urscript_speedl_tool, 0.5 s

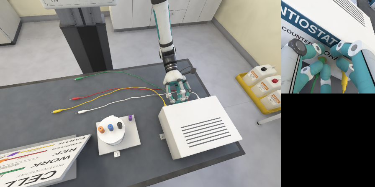R 216 521 270, 22 35 -91, -95 29 -12, 25, tips 0 -22 146, 19 -6 145, 13 18 146, -14 11 143, -19 0 143. Base. Camera 1444, 6 86 51, 100 -6 0

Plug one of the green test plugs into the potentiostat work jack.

speedl(in_tool([0.030, -0.011, -0.012, 0.00, 0.00, 0.00]), a=5)
rq_move(211)
set_thumb([0.000, 0.000, 0.000])
set_index([0.004, -0.001, 0.004])
set_middle([0.000, 0.000, 0.000])
set_ring([0.004, 0.038, 0.022])
set_little([-0.021, -0.033, 0.022])
set_base([0.000, 0.000, 0.000])
